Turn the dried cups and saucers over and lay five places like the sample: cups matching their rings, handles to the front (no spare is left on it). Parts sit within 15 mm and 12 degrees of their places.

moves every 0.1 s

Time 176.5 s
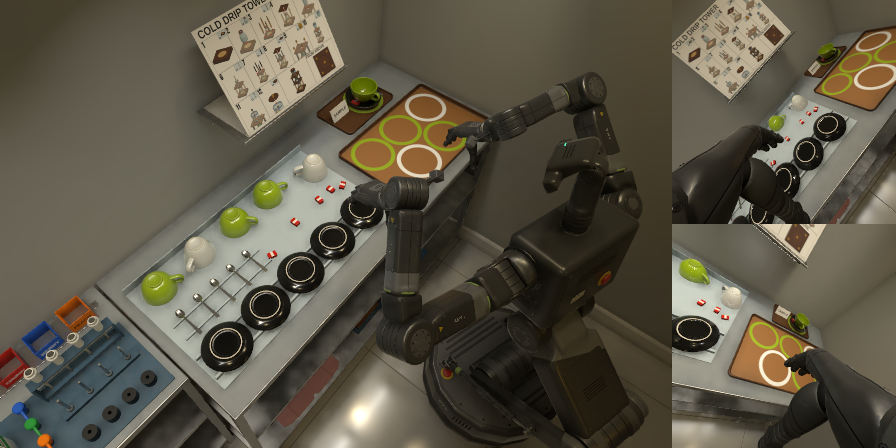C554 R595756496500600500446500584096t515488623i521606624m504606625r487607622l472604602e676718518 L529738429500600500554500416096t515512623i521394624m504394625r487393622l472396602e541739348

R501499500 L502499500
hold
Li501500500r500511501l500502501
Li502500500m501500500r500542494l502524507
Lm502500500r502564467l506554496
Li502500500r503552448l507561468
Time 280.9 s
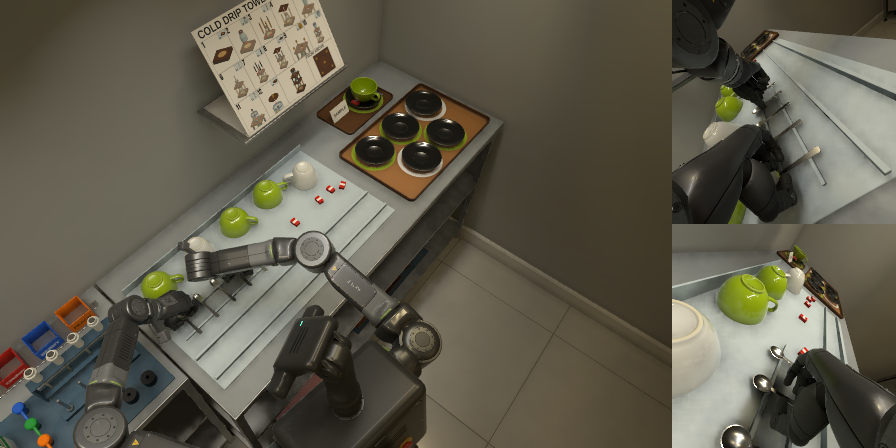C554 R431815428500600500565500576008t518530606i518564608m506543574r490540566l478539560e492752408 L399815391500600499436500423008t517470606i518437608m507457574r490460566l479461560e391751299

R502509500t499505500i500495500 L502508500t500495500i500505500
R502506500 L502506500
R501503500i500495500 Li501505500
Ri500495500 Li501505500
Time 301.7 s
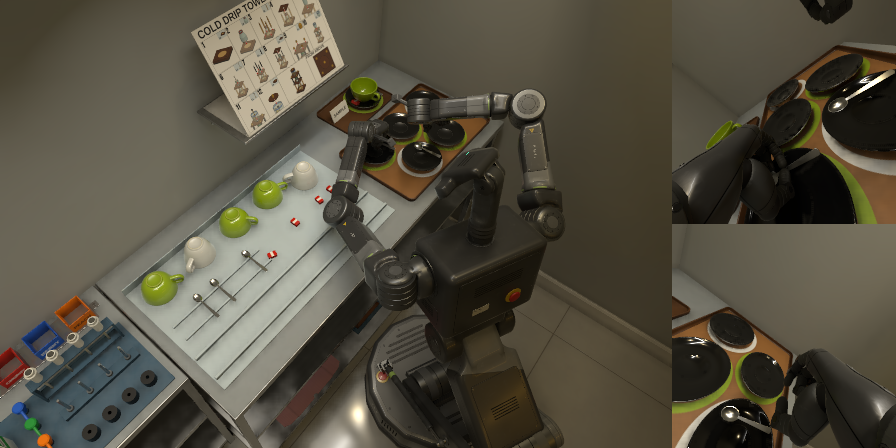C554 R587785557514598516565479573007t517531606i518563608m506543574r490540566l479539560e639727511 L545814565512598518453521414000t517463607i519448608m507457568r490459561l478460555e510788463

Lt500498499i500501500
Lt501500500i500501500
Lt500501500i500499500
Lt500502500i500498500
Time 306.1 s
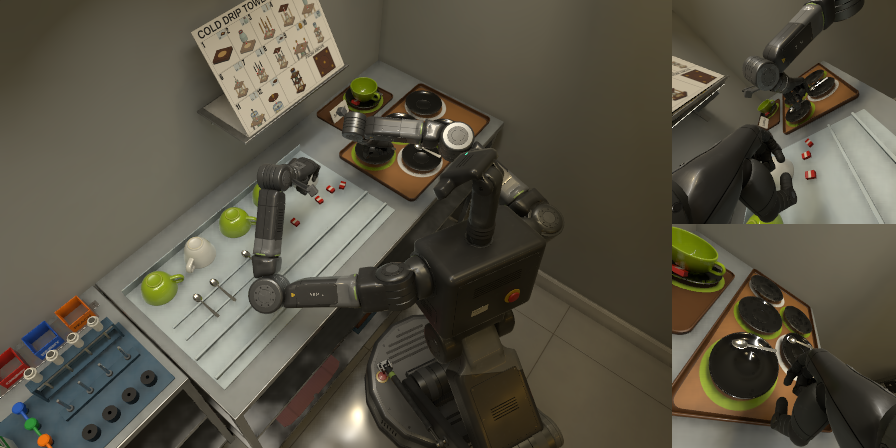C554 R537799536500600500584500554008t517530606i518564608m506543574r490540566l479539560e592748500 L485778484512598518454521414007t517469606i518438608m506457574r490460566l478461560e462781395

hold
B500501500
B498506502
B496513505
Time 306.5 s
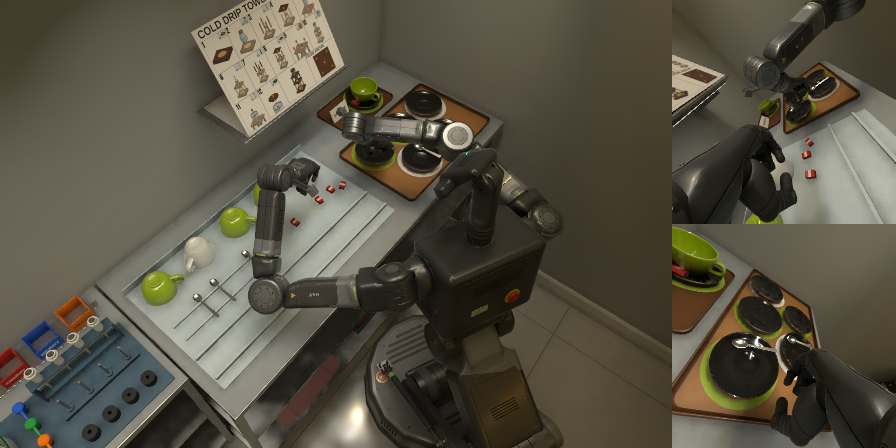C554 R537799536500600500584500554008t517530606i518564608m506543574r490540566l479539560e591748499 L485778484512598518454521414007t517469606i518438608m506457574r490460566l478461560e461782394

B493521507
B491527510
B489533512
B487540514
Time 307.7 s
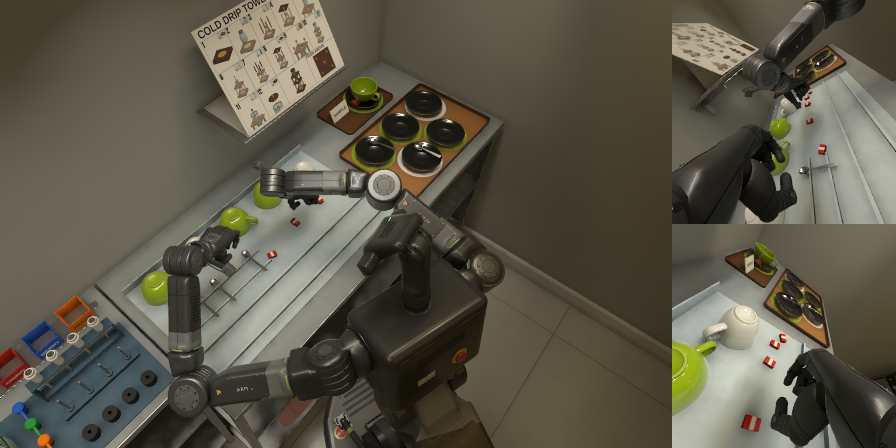C554 R475799479500600500575500566008t517530606i518564608m506543574r490540566l479539560e534747451 L430778420509598519467521408007t517469606i518438608m506457574r490460566l478461560e421781328

B479562523
B480560522
B481557521
B481555520
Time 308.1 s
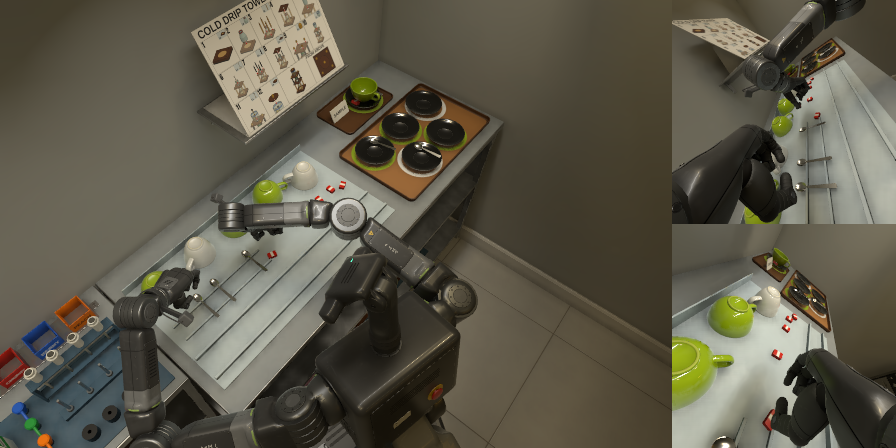C554 R450799451500600500571500571008t517530606i518564608m506543574r490540566l479539560e511748428 L410778389508598520474521406007t517469606i518438608m506457574r490460566l478461560e406782297

B482551518
B484547517
B487541515
B489536513
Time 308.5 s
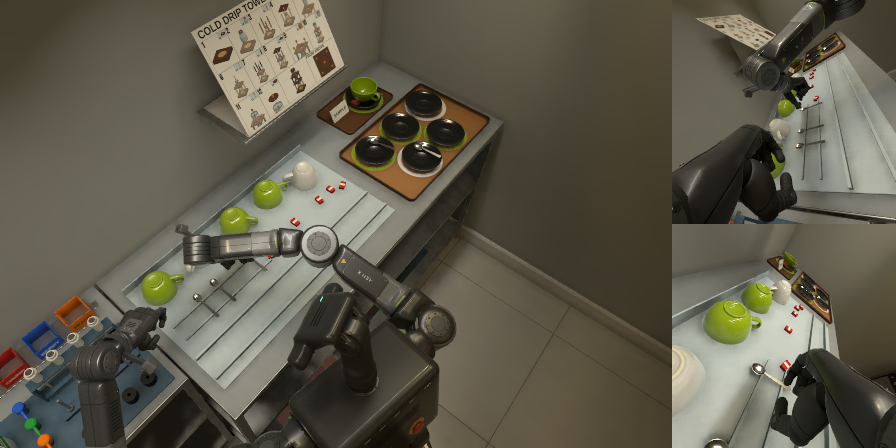C554 R432799427500600500567500574008t517530606i518564608m506543574r490540566l479539560e494747408 L395777363507598520479521405007t517469606i518438608m506457574r490460566l478461560e396781272

B491530510
B492523508
B494516506
B497509503
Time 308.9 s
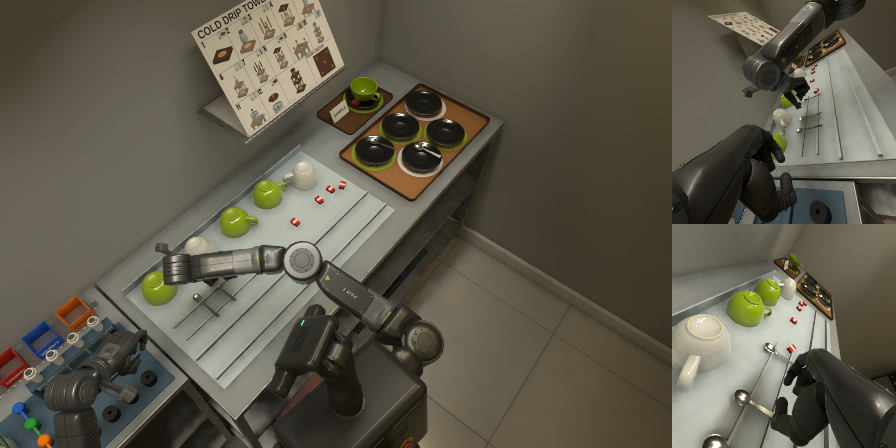C554 R423799416500600500565500576008t517530606i518564608m506543574r490540566l479539560e486748397 L388778351506598521481521404007t517469606i518438608m506457574r490460566l478461560e392782259

hold
hold
hold
hold
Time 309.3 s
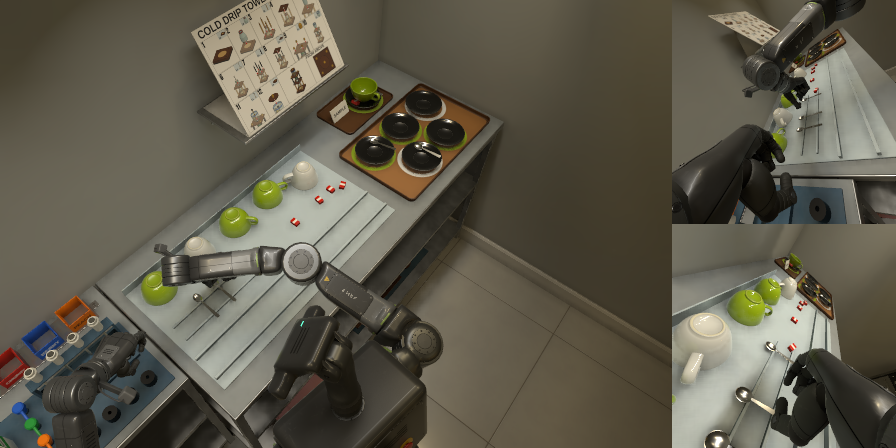C554 R423799416500600500565500576008t517530606i518564608m506543574r490540566l479539560e485748397 L388778351506598520481521404007t517469606i518438608m506457574r490460566l478461560e391782258

hold
hold
R502499501
L502499501
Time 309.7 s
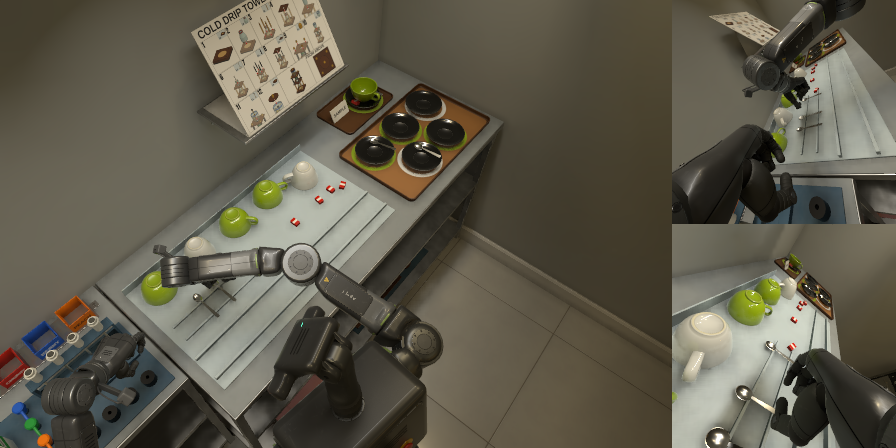C554 R422799415500600500565500576008t517530606i518564608m506543574r490540566l479539560e485748396 L387778350506598520481521404007t517469606i518438608m506457574r490460566l478461560e391782258

hold
hold
R500514499e497514500
R498528500e496525500
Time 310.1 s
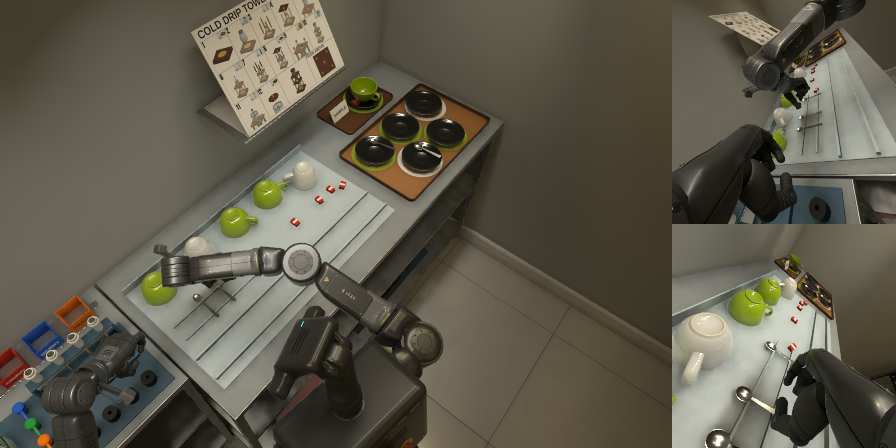C554 R422801415500600500565500576008t517530606i518564608m506543574r490540566l479539560e485749397 L387778350506598521481521404007t517469606i518438608m506457574r490460566l478461560e391782258

R498535501
R498531501
R499523500
R500515499t500503500i500497500
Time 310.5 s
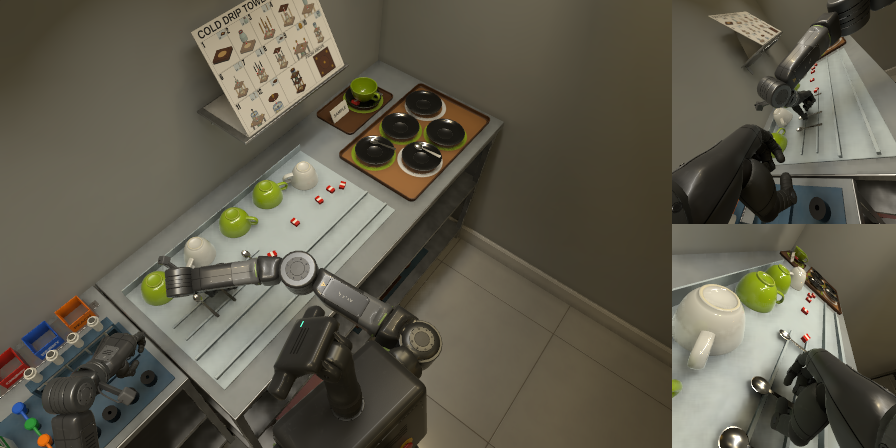C554 R421814416500600500565500576008t517530606i518564608m506543574r490540566l479539560e483758396 L387778350506598520481521404007t517469606i518438608m506457574r490460566l478461560e391782258

R501509499t500505500i500495500
R502507500
R502504500i500495500
Ri501495500
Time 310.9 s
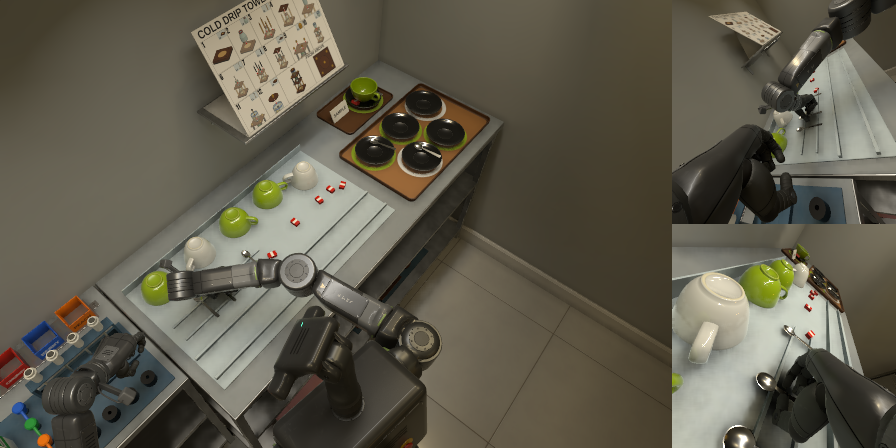C554 R421818415500600500565500576001t517535606i518559608m506543574r490540566l479539560e483760396 L387778350506598520481521404007t517469606i518438608m506457574r490460566l478461560e391782258

Rt500501500i501495500
Rt500502500i501495500
Rt500503500i500495500
Rt500499500i500499500
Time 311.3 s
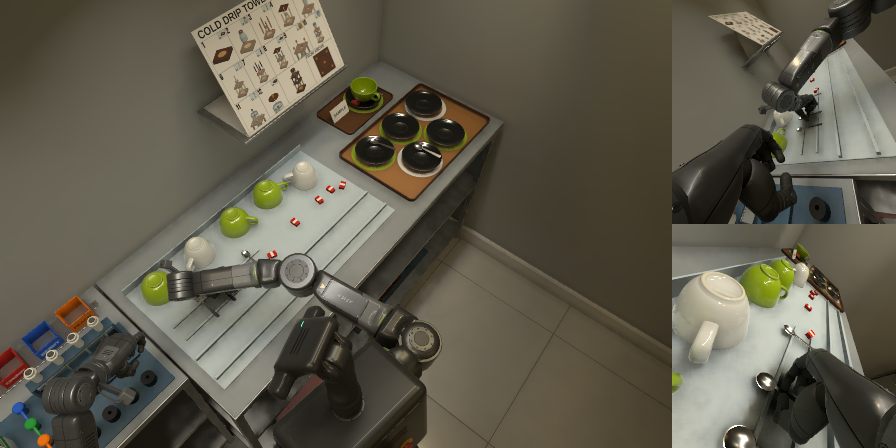C554 R421818415500600500565500576000t517536607i519554609m506543574r490540566l479539560e483760396 L387778350506598520481521404007t517469606i518438608m506457574r490460566l478461560e391782258

Rt500501498i500498498m500500499r500500499l500500499
R502498500m500500497r500500497l500500497
R502492500t500503499i500497499
R502483500m500500497r500500497
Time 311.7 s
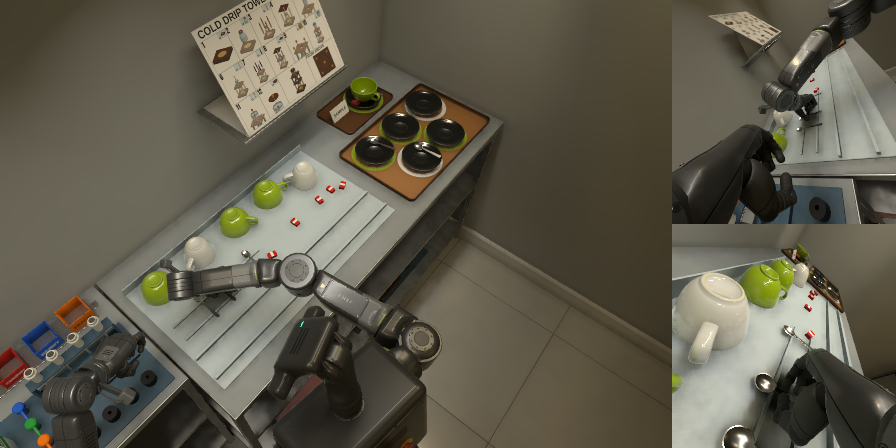C554 R421817415500600500565500576000t517536605i519553607m506543572r490540563l479539557e483759396 L387778350506598520481521404007t517469606i518438608m506457574r490460566l478461560e391782258

R502472500m500500497r500501498l500501498
R502464501t501503499
R508464506r499501499
R515469514501500500500m500500499
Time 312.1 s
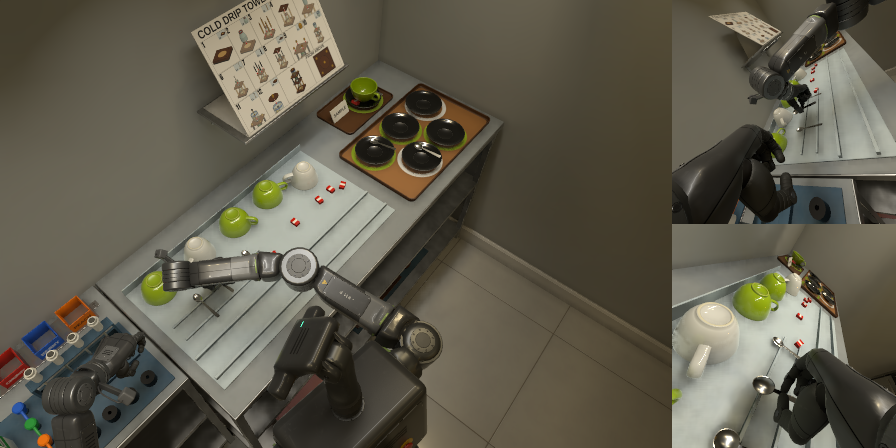C554 R422804416500600500565500576000t517537606i519552608m507544569r490541561l478540556e484752397 L387778350506598521481521404007t517469606i518438608m506457574r490460566l478461560e391782258

R524480525501500499500
R532490534501500498500
R536496539502501498500e530490528
R538497541e531483525
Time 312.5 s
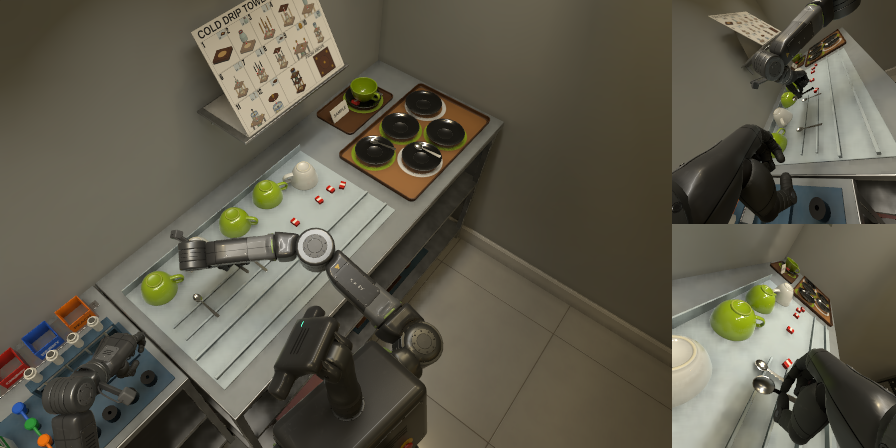C554 R433799430502600502565497576000t517537607i519552608m507544568r490541561l478540555e495747408 L387778350506598520481521404007t517469606i518438608m506457574r490460566l478461560e391782258

R539497540502501498500e531486522
R539498540502500498500e531491521
R539498541502500498500e531497521
R538498541502500498500e531503520
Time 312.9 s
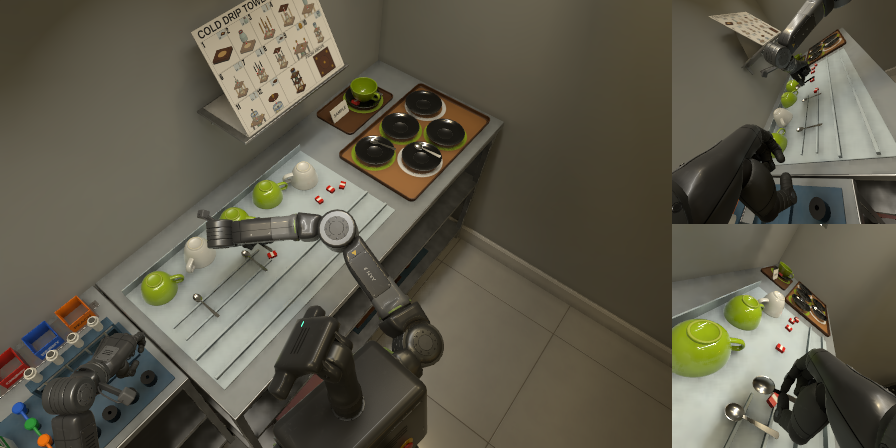C554 R449798447504600505565493575000t517537607i519552608m507544568r490541561l478540555e508742418 L387778350506598521481521404007t517469606i518438608m506457574r490460566l478461560e391782258

R538498541502501498500
R539498541502501498500
R538498540502500498500
R538498540502500498500
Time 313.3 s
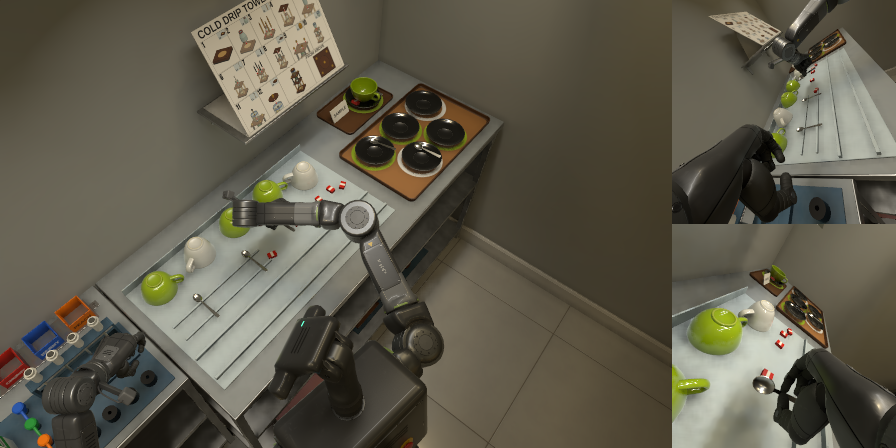C554 R464798465507599507565490575000t517537607i519552608m507544568r490541561l478540555e521743425 L387778350506598520481521404007t517469606i518438608m506457574r490460566l478461560e391782258

R538498540502500499500
R538498541502500499500
R539498541502501498500
R538498540503501498500
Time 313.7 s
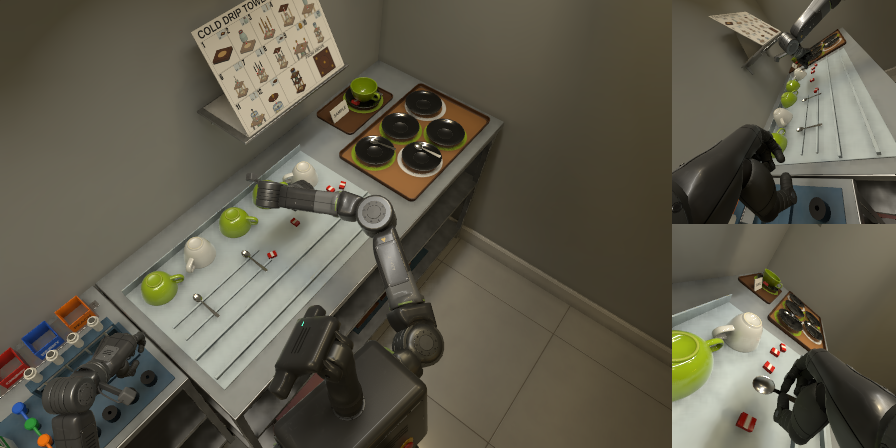C554 R479797483510599510566486574000t517537607i519552608m507544568r490541561l478540555e531744429 L387778350506598520481521404007t517469606i518438608m506457574r490460566l478461560e391782258

R538498541
R538498540502500499500
R539498540502500498500
R538498540503500498500
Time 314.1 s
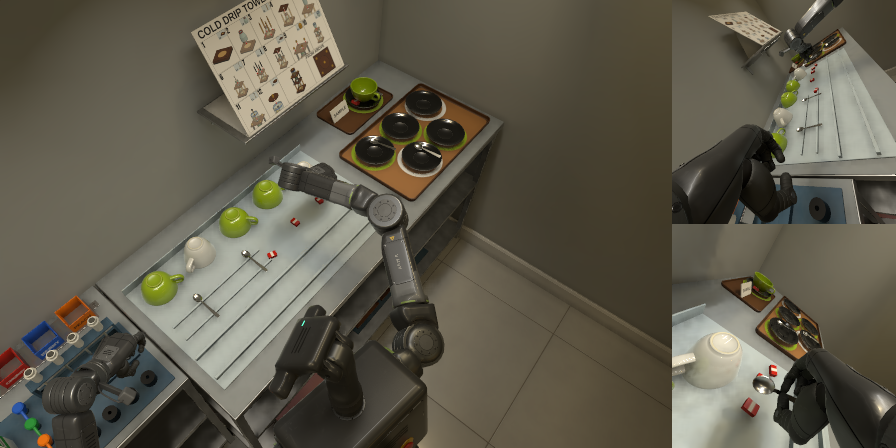C554 R495797501512599512565483574000t517537607i519552608m507544568r490541561l478540555e538746431 L387778350506598520481521404007t517469606i518438608m506457574r490460566l478461560e391782258

R537497540503500498500
R536498539
R529498530502501499500
R520498520
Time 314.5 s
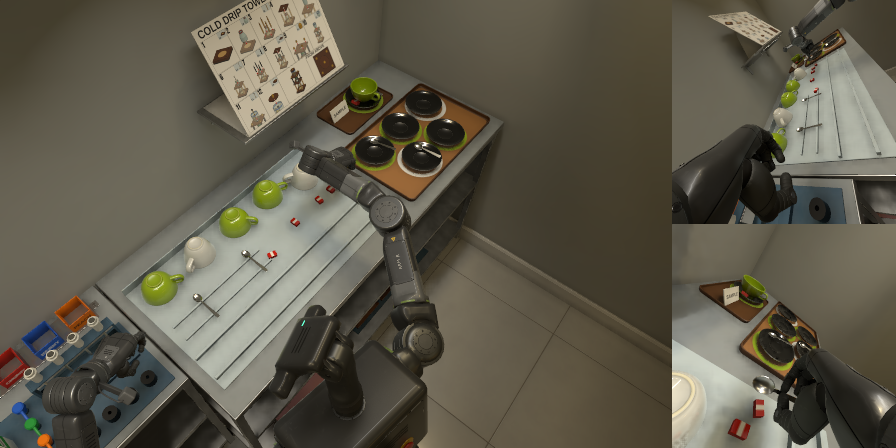C554 R509797517514598515566480573000t517537607i519552608m507544568r490541561l478540555e540749432 L388778350506598520481521404007t517469606i518438608m506457574r490460566l478461560e391782258

R509499509
hold
hold
hold
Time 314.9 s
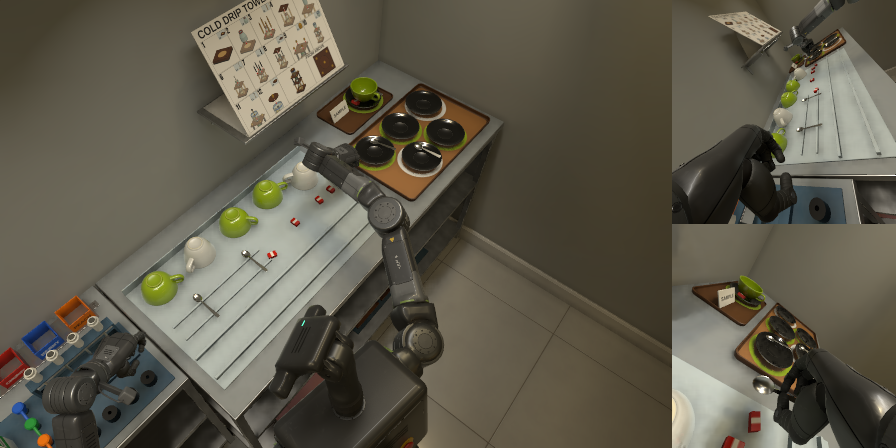C554 R511797520514598515566479572000t517537607i519552608m507544568r490541561l478540555e539750432 L388778350506598520481521404007t517469606i518438608m506457574r490460566l478461560e391782258

hold
hold
B500498500
B501493500
B502485500
